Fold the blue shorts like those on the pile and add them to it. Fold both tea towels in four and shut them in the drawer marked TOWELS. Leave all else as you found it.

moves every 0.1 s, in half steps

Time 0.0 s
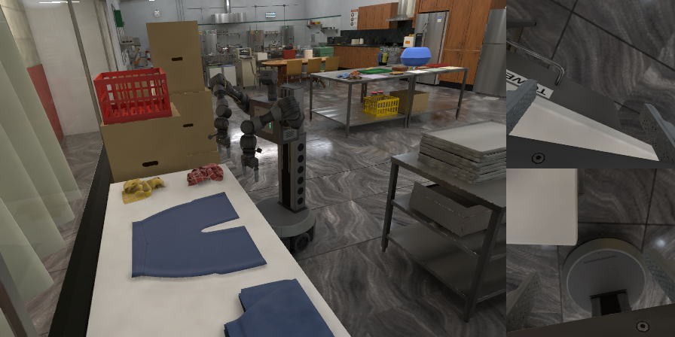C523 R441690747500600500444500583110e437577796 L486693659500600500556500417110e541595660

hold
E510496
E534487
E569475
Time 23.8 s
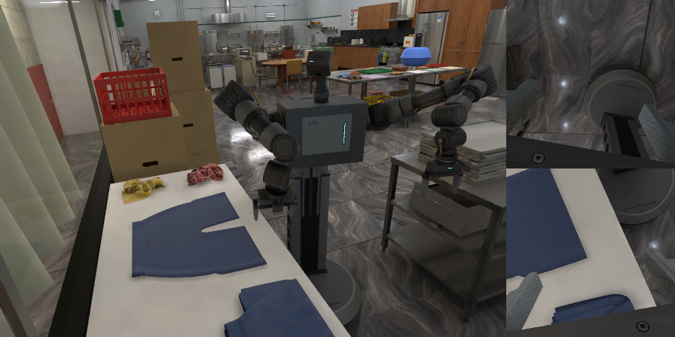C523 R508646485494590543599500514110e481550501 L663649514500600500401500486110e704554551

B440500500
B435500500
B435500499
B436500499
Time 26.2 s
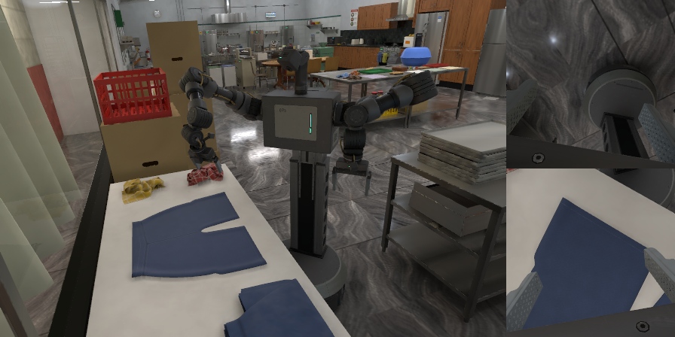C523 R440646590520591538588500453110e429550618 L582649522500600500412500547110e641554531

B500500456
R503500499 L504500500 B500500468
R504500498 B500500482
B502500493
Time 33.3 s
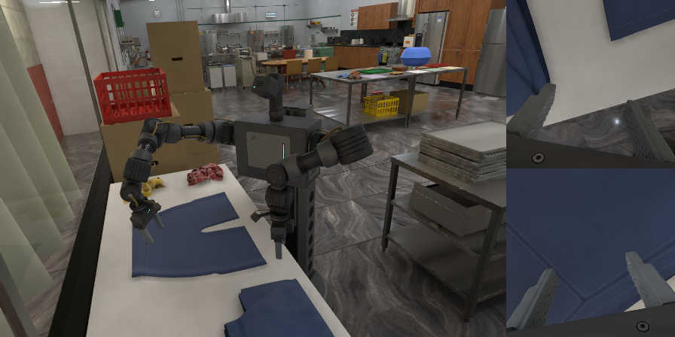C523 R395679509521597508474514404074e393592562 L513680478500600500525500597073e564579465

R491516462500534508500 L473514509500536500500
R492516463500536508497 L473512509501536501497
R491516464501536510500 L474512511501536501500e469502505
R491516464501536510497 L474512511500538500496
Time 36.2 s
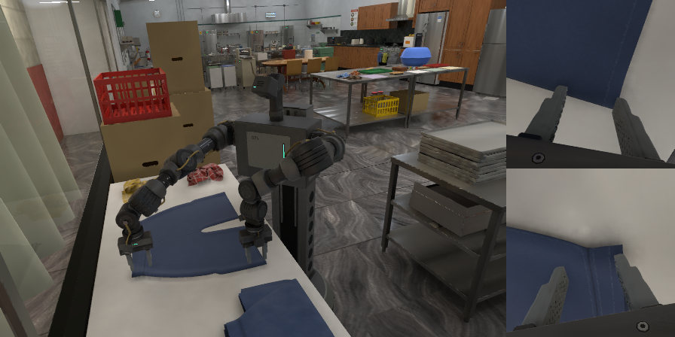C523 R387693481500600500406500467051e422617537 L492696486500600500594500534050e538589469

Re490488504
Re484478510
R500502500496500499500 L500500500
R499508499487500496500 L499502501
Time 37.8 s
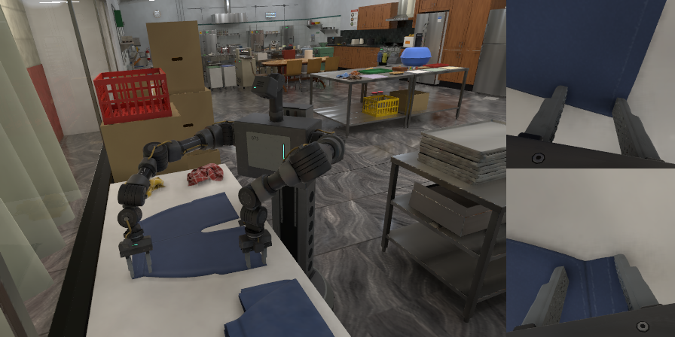C523 R386700479511594468406500466051e391616560 L491701486499600500594501534050e536593468

R501506501500500500509
R500506500501500499500
hold
hold
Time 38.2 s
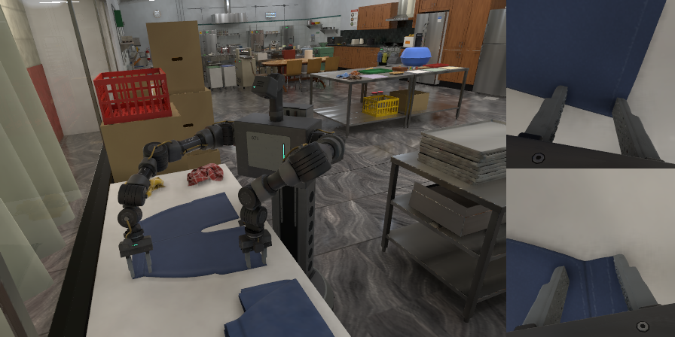C523 R386700479511594467406500467050e391616560 L491701486499600500594501534050e536593468

hold
hold
R503504503500500500492 L497504500500500500492
R506504503500500500490 L494502497500500500490
R508504503501500499490 L490502496500500500490
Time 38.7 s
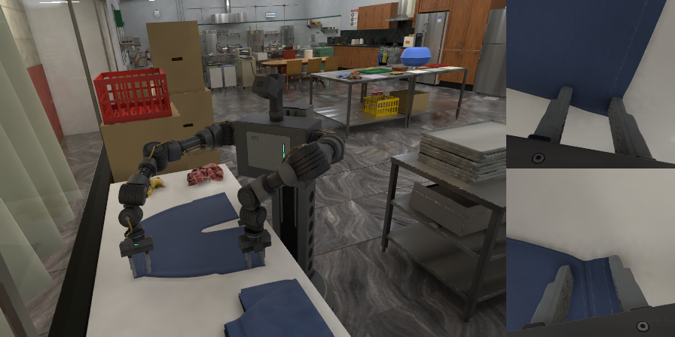C523 R387700479511594467406499467040e390616561 L491701486500600500594500533035e536593469

R510504504501500499490 L490502496500500500490
R511504503501500499490 L490502496500500500490
R511504503501500499490 L493502496499500501490
R511504503 L492502494
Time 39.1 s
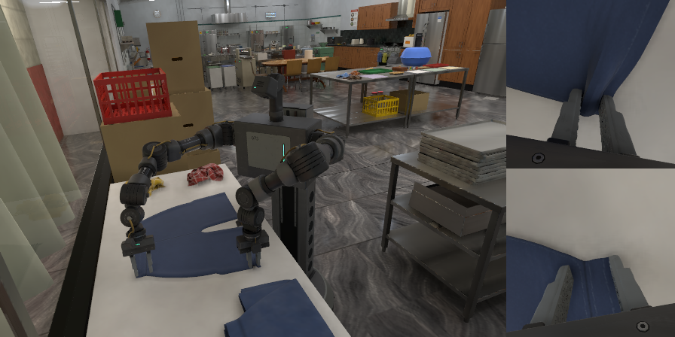C523 R388700480511594468406500467040e390616561 L489701486500600500594500534020e535593469

R513504504 L490502496500500500490
R514504506 L486502494500500500490
R515504507 L485502493500500500494
R511504506500500500490 L487502496500500500494
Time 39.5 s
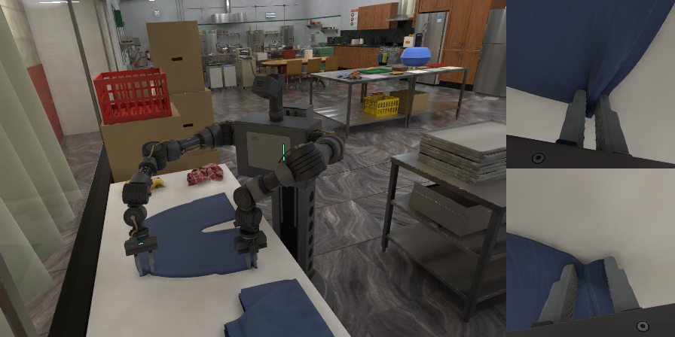C523 R391700481511594468406500467030e389616562 L487701484500600500594500534011e533593470

R507504502500500500490 L494502497500500500494
R503504500500500500490 L499502499500500500494
R503504500501500499490 L499502499499500501494
R501504501501500499490
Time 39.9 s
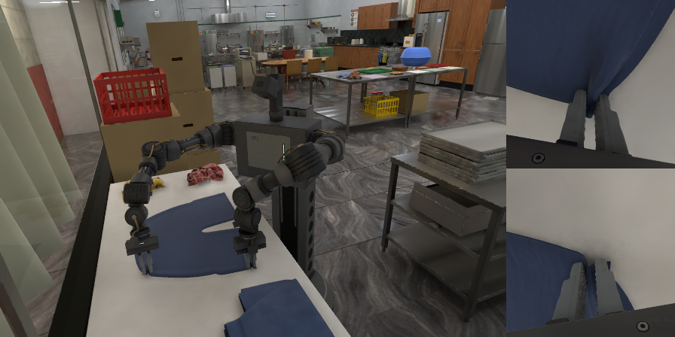C523 R391700481511594467406500467012e389616563 L486701484500600500594500533011e533593470

R500504500501500499494 L500502500
R500504500500500500494
R501504499500500500494
R501504499501500501495
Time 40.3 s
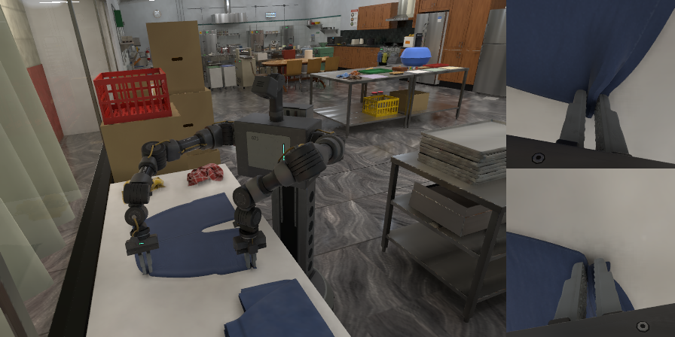C523 R391700481511594467406500467010e389616563 L486701484499600500594501533011e533593470

R500504500501500501495
R500504500500500500495
hold
hold
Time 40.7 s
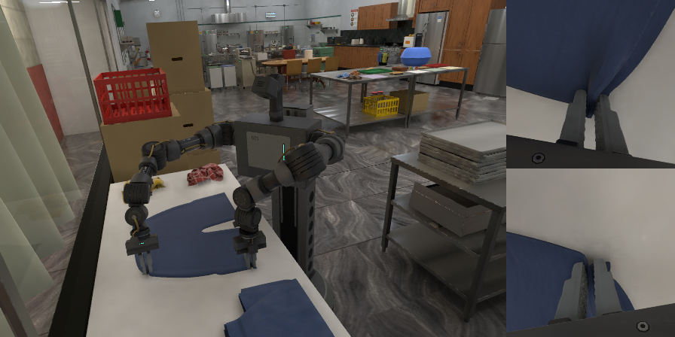C523 R391700481511594467406500467010e389616563 L486701484499600500594501533011e533593470

hold
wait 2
R500498500 L499494501
R499490501 L497484506
R499484501 L496476507
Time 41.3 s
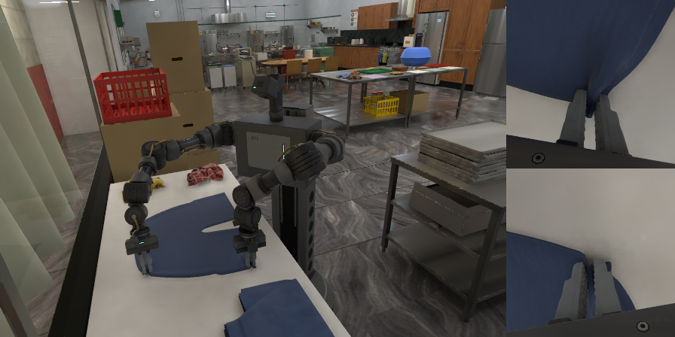C523 R391699481511594467406500467010e388616563 L486699485499600500594501534011e533592470

R500482503 L497474508
R501484504 L498480507
R500488503 L500486506
L500492503
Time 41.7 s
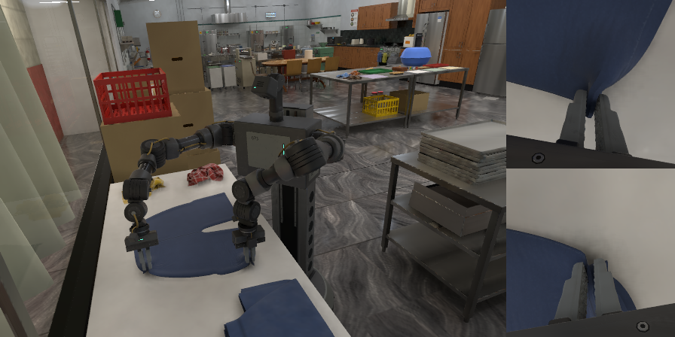C523 R391696482511594468406500467010e388614564 L486696486499600500594501533011e533589471

L500496500
hold
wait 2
R499482504503500503500 L497472506503500500500
R497466508506500506500 L494444511504500501500
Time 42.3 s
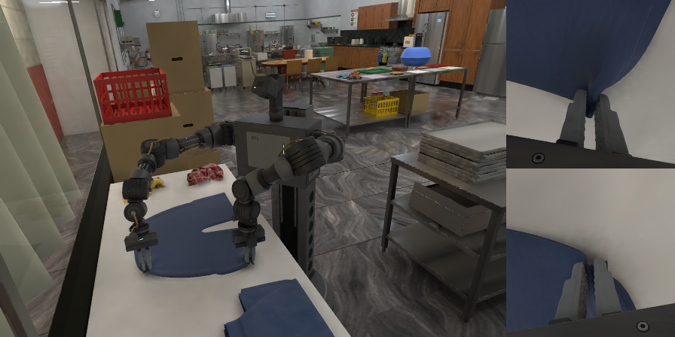C523 R391696482511594468406500467010e388613564 L485694486499600500594500533011e533588471

R497454514507500507500 L494426517506500503500
R497456517508500509500 L495428521506500503500
R495458518508500509500 L493432524507500502500
R494462517507500510500 L488434525506500500500
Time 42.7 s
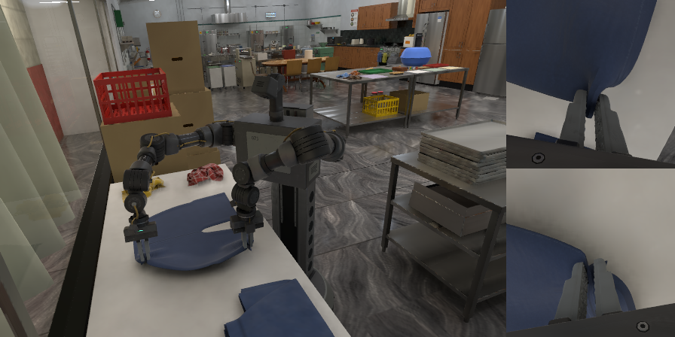C523 R390687485506596473406496467009e388606564 L484680490497600504594501534011e537579472

R493464521507500510500 L488438531506500500500
R493464524505500511500 L487440538507500502500e504460518
R491464528505502511500 L485442545508500503500
R490466530505502511500 L484446546508500503500
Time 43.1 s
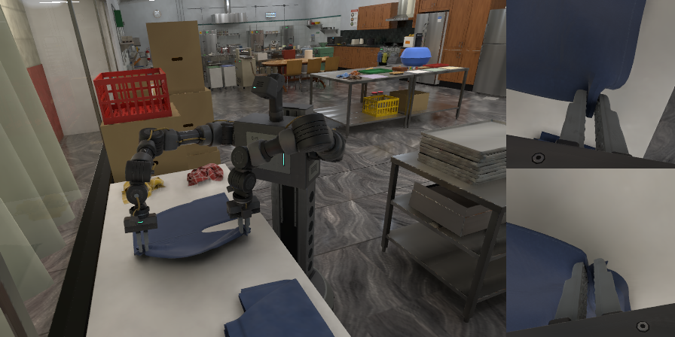C523 R389680489499597476406491467009e388601565 L481668497496600508594501534011e538571476

R488468531507502510500 L482448551507502502500
R488468531505500511500 L482450553507500502500
R490468532505500511500e497462517 L482448556507500502500
R488466534505500511500e500454517 L483448555508500503500
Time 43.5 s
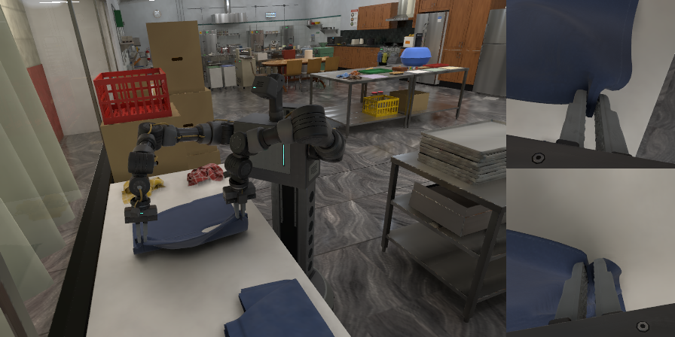C523 R386674495491598480407485467009e386595569 L478658507495599513594500534011e537566479

R490466532505502511500e504448516 L482446553508500503500
R490468532505502511500e505450517 L484448552508500503500
R490468532504502510500e504458516 L484448552508500503500
R490468532504502510500e503464517 L481448552508500503500
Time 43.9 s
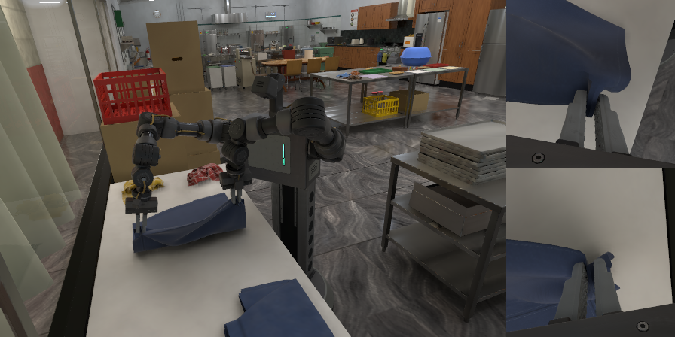C523 R384668501484597483408479467009e387586572 L475648517493598518594501534011e537561483

R488468534504502510500e504462516 L481448555507500502500
R488470534505502511500e508458514 L481450555507500502500
R487472535505502511500e507462516 L482454556508500503500
R489474535505502511500 L481460558508500503500
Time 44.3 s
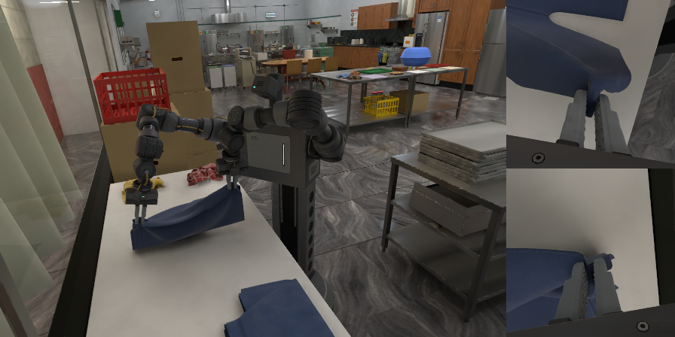C523 R382662508477596486409473468009e388578575 L471639528492597522594500534011e535557487

R488478537503502511500 L481464560508500503500
R487480538500502508500 L478468563508502503500
R485482542500502508500e495476532 L478472566508502503500
R485482542501502507500e502466531 L476472567507500502500
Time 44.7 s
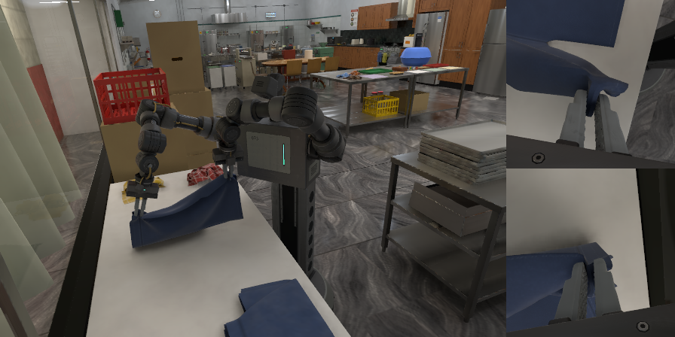C523 R379658515470595487411468469010e387574581 L466632540490596528594500533011e531556491

R487486541501500507500e501470530 L478476569506500503500
R487488541500500508500 L478480569507500504500
R485494542500500508500 L478490569508500503500
R484498544500502508500 L475498569507500502500
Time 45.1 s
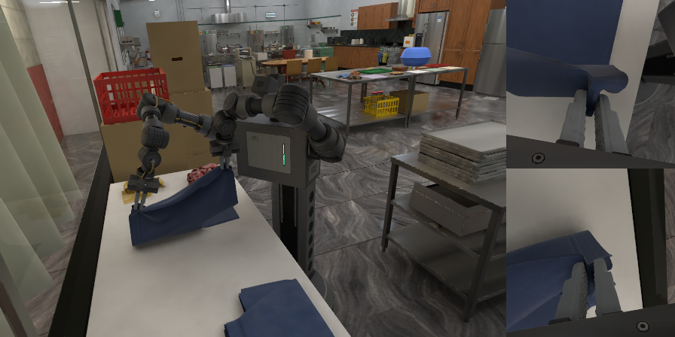C523 R376656524465593487413463469010e386570587 L462628553488594531594501533011e525555496

R485502542500502506500 L475504569504500501500
R487506541499500504500 L476510567504500501500
R488508537499500504500 L481514560504500501500
R491510531499500504500 L484516549504500501500
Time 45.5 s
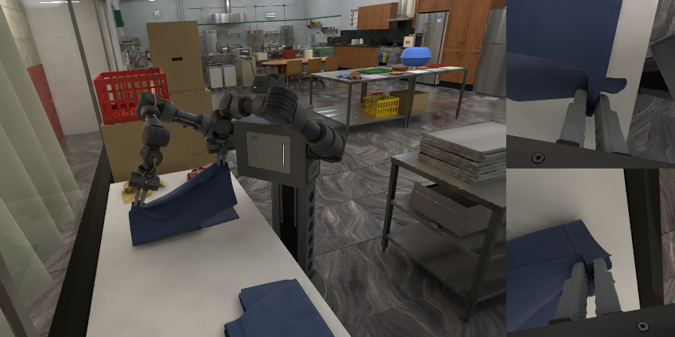C523 R374657532462592487414460469010e383571594 L457630566488593534594500533011e516557502

R493508521 L487512535
R495506515500500503500 L491510525
R497502508 L497506514501500501500
hold
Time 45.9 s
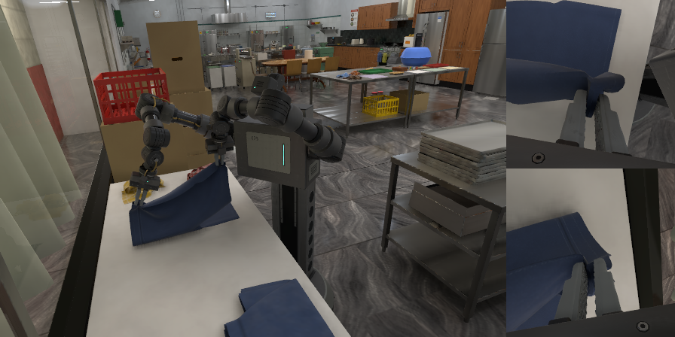C523 R372658535460591486415458469010e381572596 L455632572487593535594501533011e512559505

hold
hold
hold
hold
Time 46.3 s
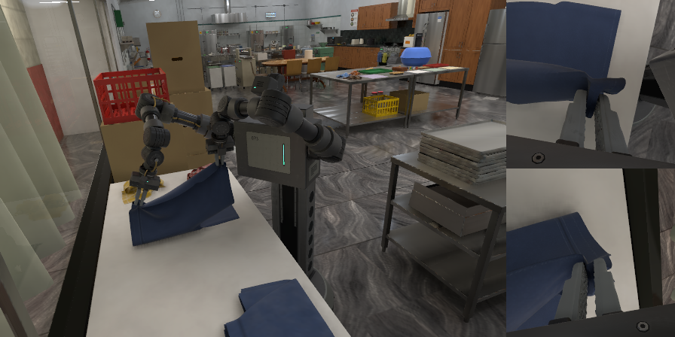C523 R372658535460591486415458469010e381572596 L455632572487593535594501533011e512559505

hold
hold
hold
hold
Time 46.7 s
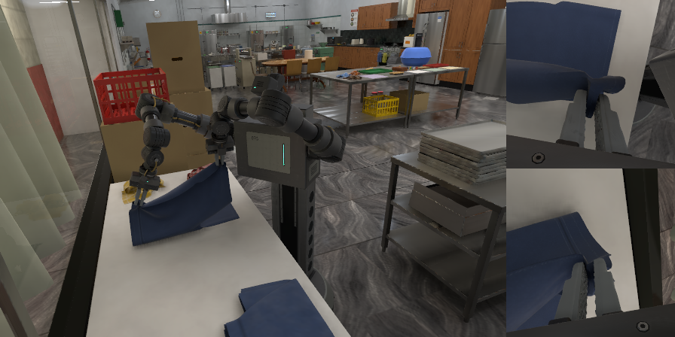C523 R372658535460591486415458469010e381572596 L455632572487593535594501533011e512559505

hold
hold
hold
hold
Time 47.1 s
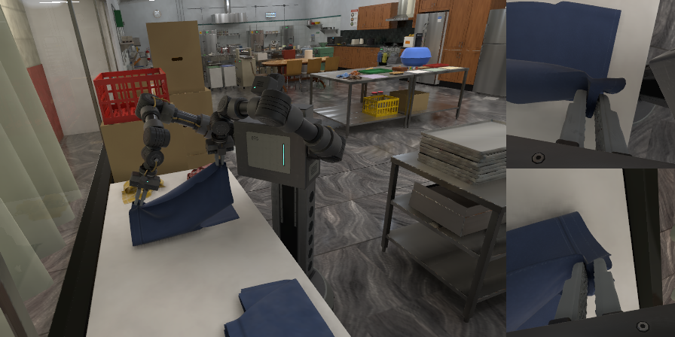C523 R372658535460591486414458469010e381572596 L455632572487593535594501533011e512559505

hold
hold
hold
hold
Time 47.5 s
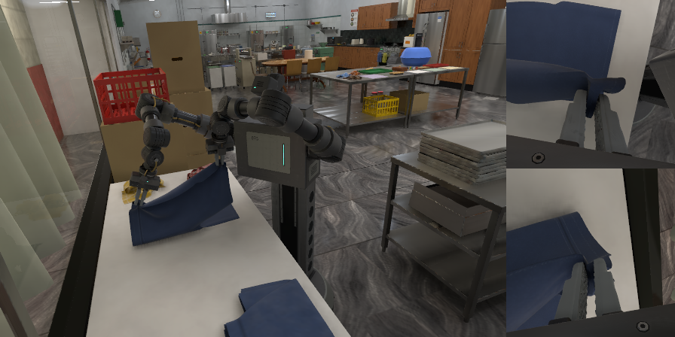C523 R372658535460591486414458469010e381572596 L455632572487593535594501533011e512559505

hold
hold
hold
hold
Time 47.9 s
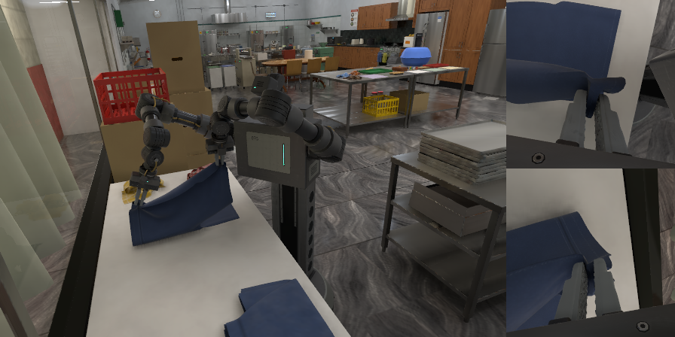C523 R372658535460591486414458469010e381572596 L455632572487593535594501533011e512559505

hold
hold
hold
hold
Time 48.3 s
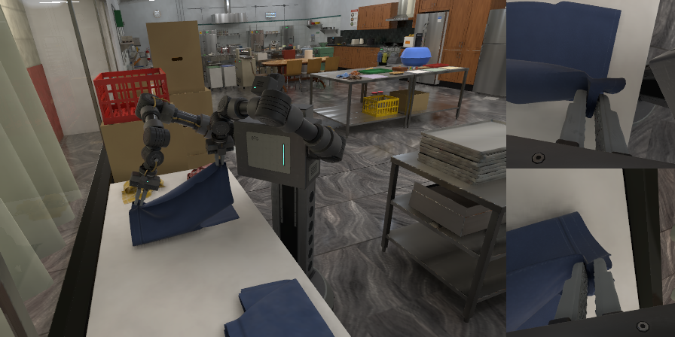C523 R372658535460591486414458469010e381572596 L455632572487593535594501533011e512559505

R501500499
R503500497 L501498499 B500500498
R503500494 B500500496
L503500497500498500500 B500500493
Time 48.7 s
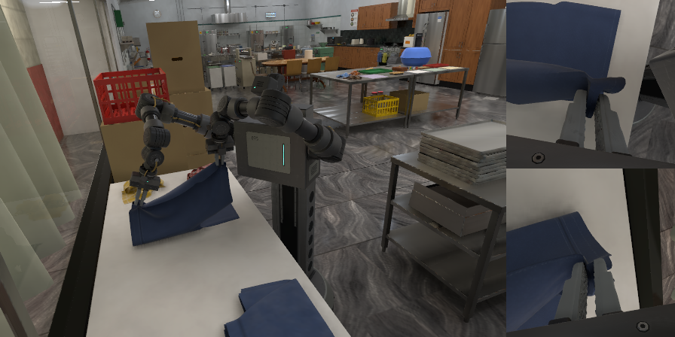C523 R372658535460591487414458470010e382572596 L455632572487593535594501533011e512559505

R503500494500498500500 L503500497 B500500492
R504498490 L501500496500498500500 B500500490
R507498484499496501500 L503498494500498500500 B500500489
R510498479499496501500 L504500490500496500500 B500500488
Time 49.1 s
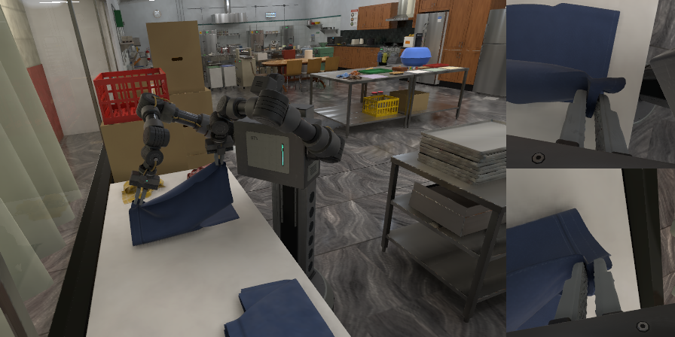C523 R371658537460591487414458471010e382572599 L455632573487593535595501532011e510559504

R512500476500496500500 L506500489500496500500 B500500487
R512500473500496500500 L507500487500494500500 B500500485
R513500471500494500500 L508498486500494500500 B500500483
R513498468500494500500 L507498487500494500500 B500500482
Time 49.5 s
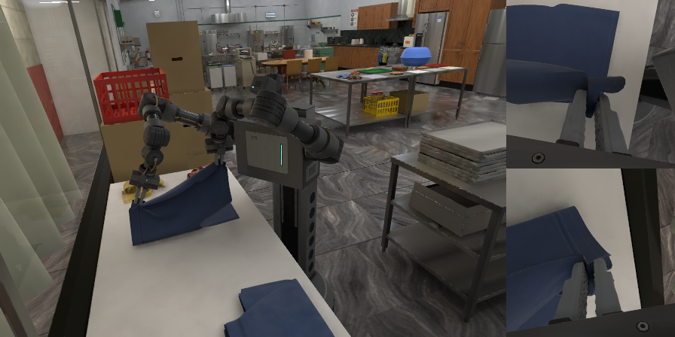C523 R371658539460591487414458472010e383572601 L455632573488593535595501531011e507559503

R515498465500492500500e514494472 L508498485500494500500 B500500481
R517500462500492500500e515494468 L507500482501494498500 B500500480
R519500459500492500500 L510500479501492498500 B500500479
R520500454500492500500 L509500479500492500500 B500500478
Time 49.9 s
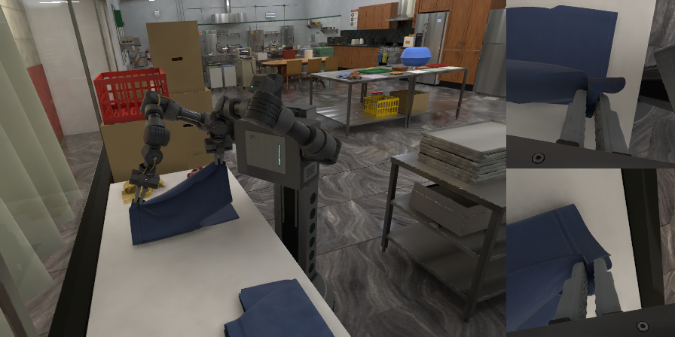C523 R370658540460591488414458472010e386571602 L454632574489593536595500530011e504559501

R519500454499492502500 L509498479500492500500 B500500477
R520498452499492502500 L509498479500492500500e521492483 B500500476
R522498451500492500500 L510498477500490500500e520494483 B500500475
R523498448500490500500 L512500477500490500500 B500500475
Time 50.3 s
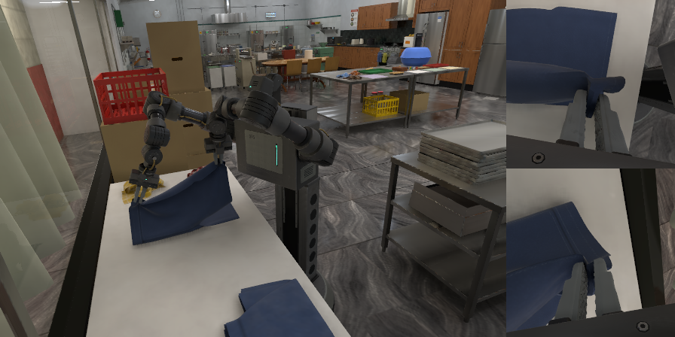C523 R370658542460591488413458473010e388571604 L454632575489593536596500529011e500558499

R523498445500488500500 L513500475500490500500 B500500475
R523500443498490499500 L511500473500490500500 B500500475
R525500442498490499500e519498455 L512500474500490500500 B500500474
R524500442499490502500 L511500474500490500500 B500500473
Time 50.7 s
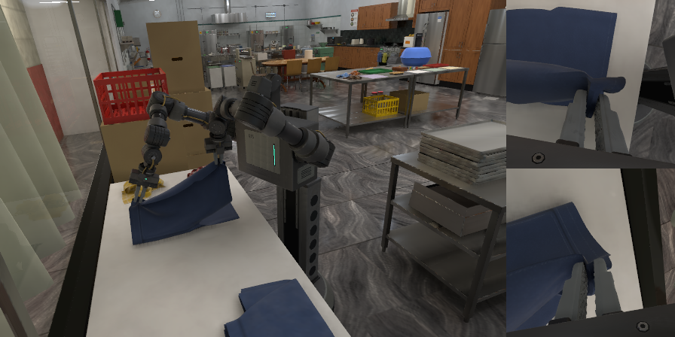C523 R370658542460591488413458474010e391572606 L454632575489593536596500529011e496559497

R524498444499488502500 L513498475500490500500 B500500474
R525500443500488500500 L513498473500488500500 B500500474
R525498441500490500500 L512498473500488500500 B500500475
R524500440500490500500 L510500472500490500500 B500500474
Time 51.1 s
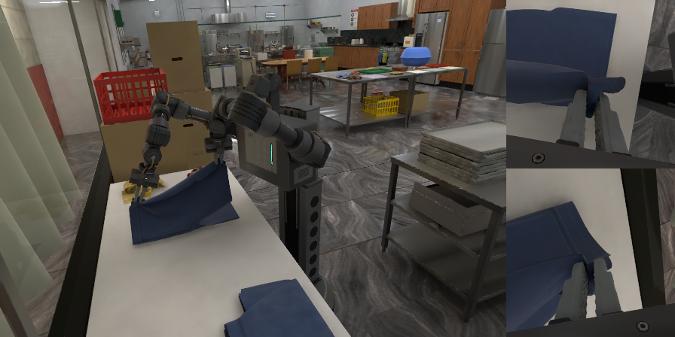C523 R369658542460591488413458474010e395572607 L454632575488593536596501529011e491558495

R525500441500490500500 L512500472500490500500 B500500474
R523500442500488500500 L510500474500490500500 B500500475
R523498444499490502500 L511500474500490500500 B500500476
R524498445499490502500e524500458 L511500474500490500500 B500500477
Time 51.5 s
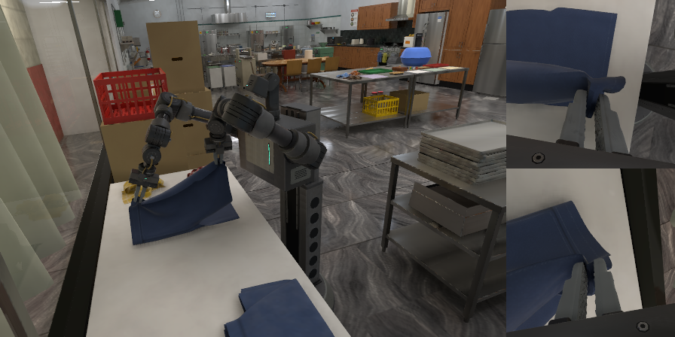C523 R369658542460591488413458473010e399574607 L454632575488593536596501529011e487559493

R525500445500490500500e524502458 L512500475500490500500 B500500478
R523500447500490500500e522502459 L511498476500490500500 B500500479
R521500448500490500500 L511498476500490500500 B500500479
R519500452500490500500 L510498478500490500500 B500500480
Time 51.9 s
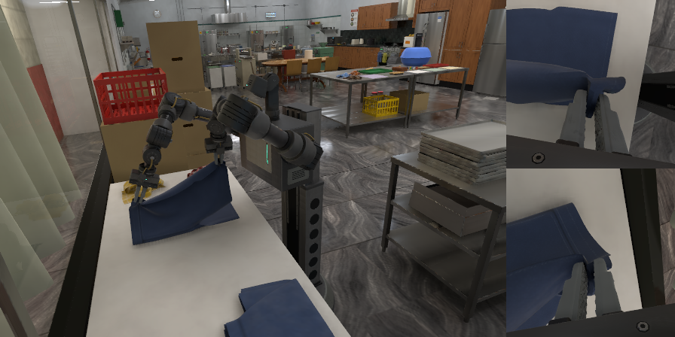C523 R370658541460591488413458473010e404574607 L454632575488593536596501530011e483559491

R520500454498492499500 L509500480500492500500 B500500482
R518498456497492501500 L509500480500492500500 B500500483
R517498457499492502500 L508500480501492498500 B500500484
R516498459500492500500 L508498481500492500500 B500500486
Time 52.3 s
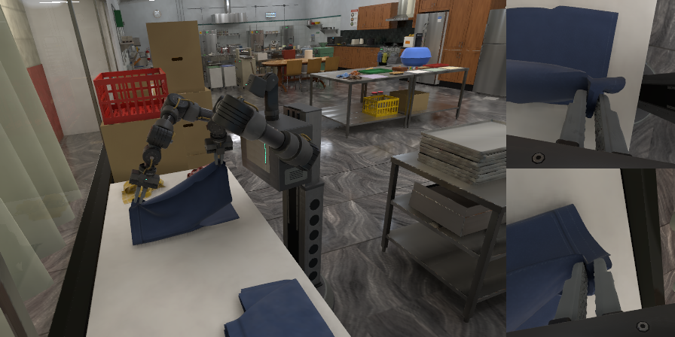C523 R370658540460591487414458472010e407576606 L454633574488593536595501530011e480559489

R517500463500494500500 L507498483500494500500 B500500488
R515500467500494500500 L508498486500494500500 B500500489
R514500471500494500500 L507500487 B500500490
R511498474 L505500489500496500500 B500500491
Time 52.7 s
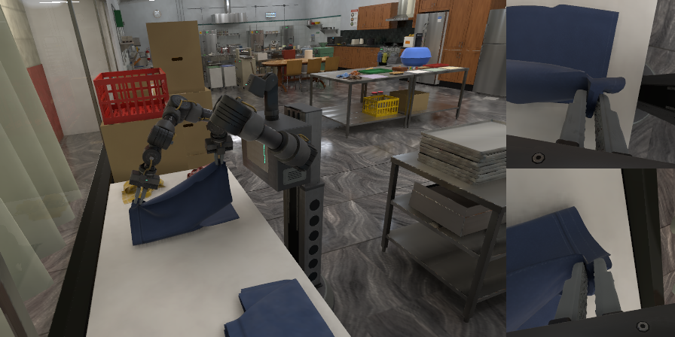C523 R371658539460591487414458471010e410577605 L455632574488593536595501531011e479559488

R510498478500496500500 L505500489500496500500 B500500493
R509500481 L504500491500496500500 B500500495
R508500483500496502500 L504498493500496500500 B500500497
R507498487 L503498495
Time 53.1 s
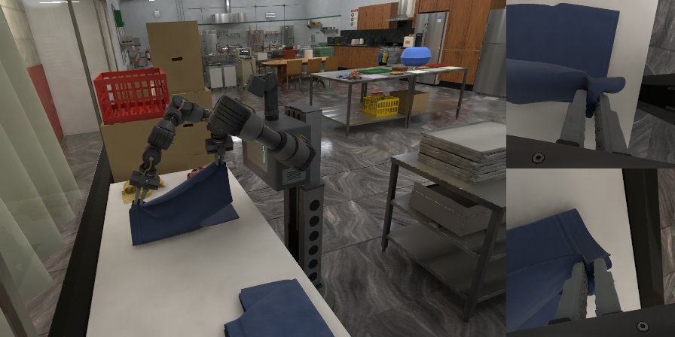C523 R371658537460591487414458471010e412578604 L455632573487593536595501532011e478559487

R505498489500498500500 L503498497
R504498493 L503500497
R501500494500498500500 L503500497500498500500
hold
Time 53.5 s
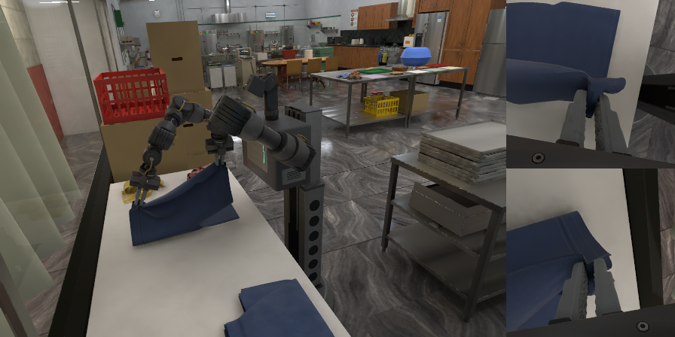C523 R372658535460591486414458470010e412578602 L455632572487593535594501533011e479559487

R500500500
hold
hold
hold
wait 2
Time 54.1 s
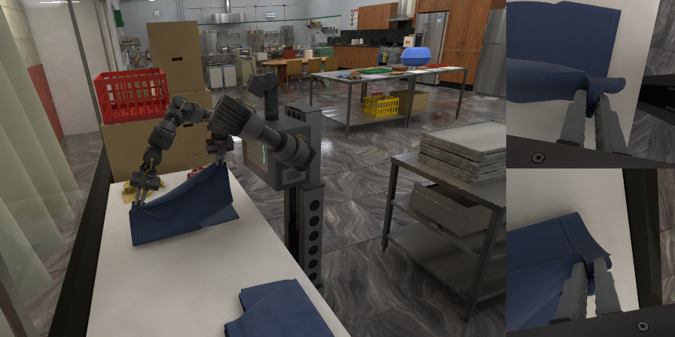C523 R372658535460591486415458469010e412578603 L455632572487593535594501533011e479559487

hold
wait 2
R506500481500500502500 L515500469493500496500
R512500464497500505500 L529502437485500494500
R516500457 L534504424481500494500
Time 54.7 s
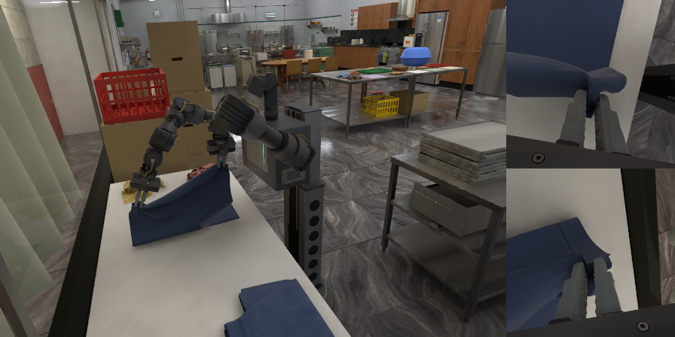C523 R373658531458590485415456470010e414579600 L458633565489595530594501533011e482558484

R514498466498500508500 L529506437481500492500
R508502481499500506500 L517510463483500492500
R500506498 L505514487487498495500
R496514507498500502500 L499524504
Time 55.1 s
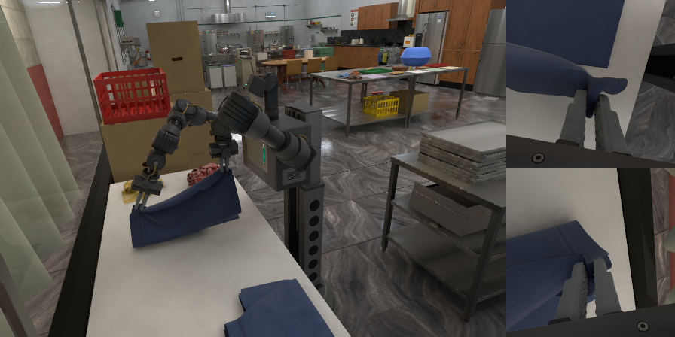C523 R375659528456588484417453470010e416580596 L461635558493598520594500534011e484556483

R495520511 L497534512498500500500
R494524515502500498500 L496540518506500501500e473520510
R491524521 L490538524512500503500e472528504
R489526530505502497500 L488536536515500506500
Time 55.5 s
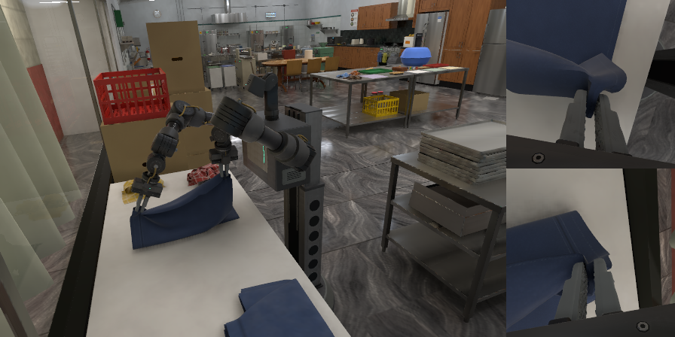C523 R374664531456589485416454470010e414582598 L460643562492597524594500534011e479559486

R488526536507502497500 L485538548517500506500
R487528538507502495500 L482538553517500506500
R485528538507504495500 L482540553517500506500
R487528538507504495500 L480540553517500506500
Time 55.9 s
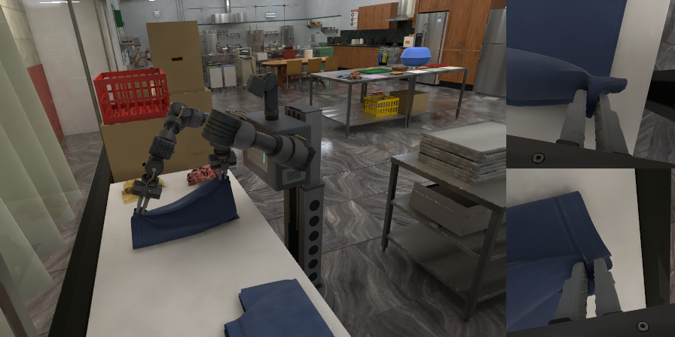C523 R371669538459591490415458470010e411585601 L457650572488593534594500534011e471568488

R488528536509502496500 L483540549515500506500
R488530536510502494500 L483542549513500505500
R488530536510502494500 L482542551513500505500
R488530536508504494500e493510505 L482544551513500505500
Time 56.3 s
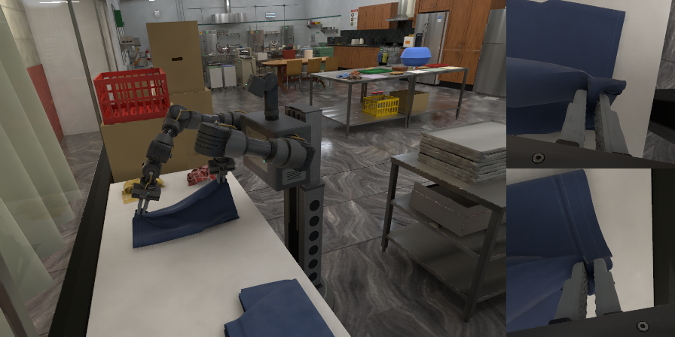C523 R368675546462592497413463468010e408588603 L453659582485589543594500534011e462579492

R488530536510502494500 L482544551513500505500
R488528532510502492500 L484542550513500505500
R489528530510502492500 L484542550511500505500e469556528
R489528530508502492500 L482542551511500505500e472554533
